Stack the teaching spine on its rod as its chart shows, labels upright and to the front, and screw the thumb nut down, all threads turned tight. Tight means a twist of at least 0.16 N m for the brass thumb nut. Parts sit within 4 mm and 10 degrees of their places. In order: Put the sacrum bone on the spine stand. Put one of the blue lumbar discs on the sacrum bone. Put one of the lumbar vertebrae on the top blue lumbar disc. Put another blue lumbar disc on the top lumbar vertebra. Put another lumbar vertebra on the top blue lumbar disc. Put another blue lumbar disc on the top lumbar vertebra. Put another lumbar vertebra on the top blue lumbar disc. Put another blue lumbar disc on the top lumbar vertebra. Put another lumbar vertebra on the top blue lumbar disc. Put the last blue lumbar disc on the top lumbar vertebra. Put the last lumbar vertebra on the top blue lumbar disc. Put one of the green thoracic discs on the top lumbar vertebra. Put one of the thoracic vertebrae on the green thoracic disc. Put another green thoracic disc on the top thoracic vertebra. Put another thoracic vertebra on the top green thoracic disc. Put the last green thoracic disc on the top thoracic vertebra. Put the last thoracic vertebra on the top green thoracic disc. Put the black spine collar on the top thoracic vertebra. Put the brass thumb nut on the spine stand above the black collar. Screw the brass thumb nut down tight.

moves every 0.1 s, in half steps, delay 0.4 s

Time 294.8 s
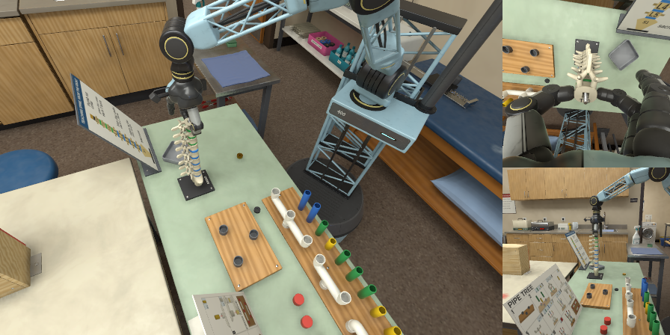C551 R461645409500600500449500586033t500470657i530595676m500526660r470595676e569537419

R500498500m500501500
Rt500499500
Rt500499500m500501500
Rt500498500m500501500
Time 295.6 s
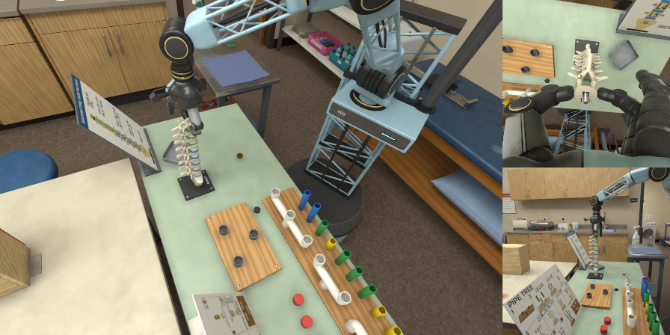C551 R461644409500600500449500586037t500468658i530595676m500528660r470595676e569537419

R500498500i500515490r500516489
R500496500i500513490r500507494
R500490500i500510492r500508493
R500480500i500506495
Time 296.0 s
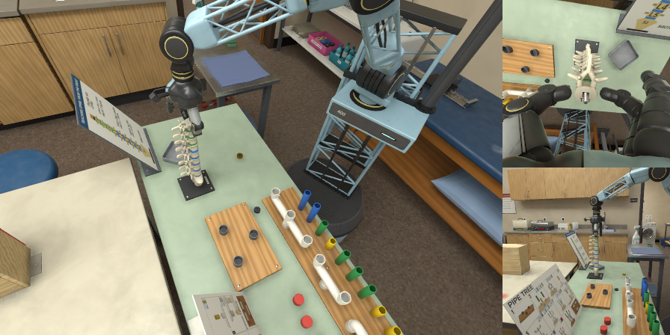C551 R461644409500600500449500586050t500462660i530610668m500536662r470612667e569537419

R500468500r500505496
R500454500
R519458504t500504497m500497498r500509492
R551480513t500505497m500495498
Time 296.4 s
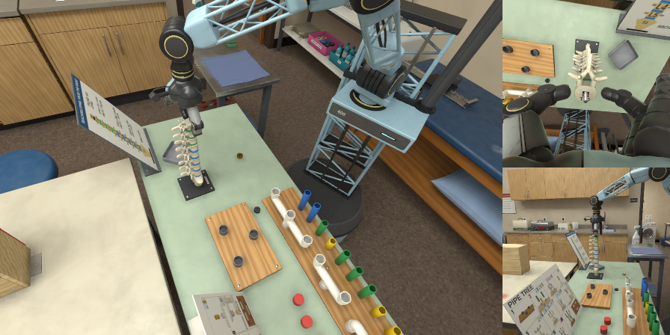C551 R461642409500600500449500586050t500462661i530623658m500536662r470616665e570536420

R577510510
R589538498503502501500t500499501m500501500r500503497
R591564483506502501500t500501499i500497502m500497498r500501499
R587580473506502501500t500499500i500500499m500499500r500503497
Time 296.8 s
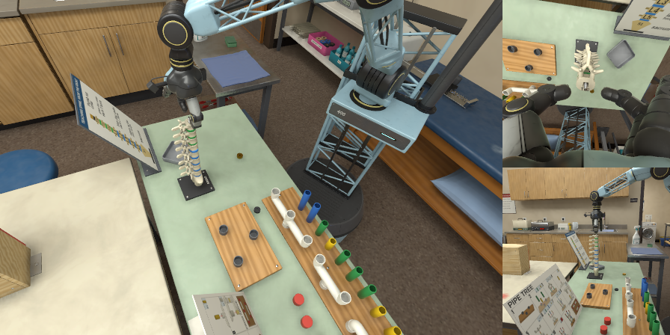C551 R466635411500600500450500586046t500464659i530625657m500534661r470621660e575531422

R581590467504502502500t500498501i500501499
R576596463506502501500t500502500r500505496
R573598458506502501500
R569600456504502502500r500505496
